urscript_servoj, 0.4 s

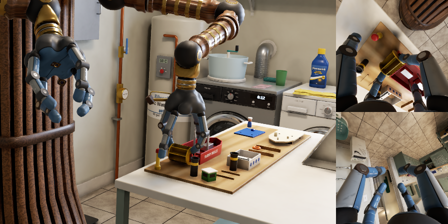R joints 97 92 -100 142 34 -75 63, 566 -543 278, 63 -39 -67, 74 3 68, 56, tips 0 -38 179, 38 0 179, 0 38 179, -38 0 179. L joints 24 85 -108 110 78 -75 87, 559 -11 71, 0 0 -100, -100 3 0, 60, tips 0 41 178, 116 0 177, 0 -39 178, -116 0 177. Torso joints 406. Base. Camera 1259 -1305 498, -49 84 -22, 86 52 6
servoj([1.6939, 1.6050, -1.7515, 2.4754, 0.5966, -1.3095, 1.0942]) # right
rq_move(181) # right
set_thumb([0.000, -0.038, 0.179]) # right
set_index([0.038, 0.000, 0.179]) # right
set_middle([0.000, 0.038, 0.179]) # right
set_ring([-0.038, 0.000, 0.179]) # right
servoj([0.4212, 1.4806, -1.8861, 1.9216, 1.3635, -1.3055, 1.5163]) # left
rq_move(176) # left
set_thumb([0.000, 0.041, 0.178]) # left
set_index([0.116, 0.000, 0.177]) # left
set_middle([0.000, -0.039, 0.178]) # left
set_ring([-0.116, 0.000, 0.177]) # left
set_torso([0.406])
set_base([0.000, 0.000, 0.0000])

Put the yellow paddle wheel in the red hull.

rq_move(182) # right
set_ring([-0.037, 0.000, 0.179]) # right
servoj([0.4211, 1.4797, -1.8884, 1.9224, 1.3600, -1.3046, 1.5179]) # left
rq_move(164) # left
set_thumb([0.000, 0.045, 0.178]) # left
set_middle([0.000, -0.044, 0.179]) # left
set_ring([-0.115, 0.000, 0.178]) # left
set_base([0.000, 0.000, 0.0003])
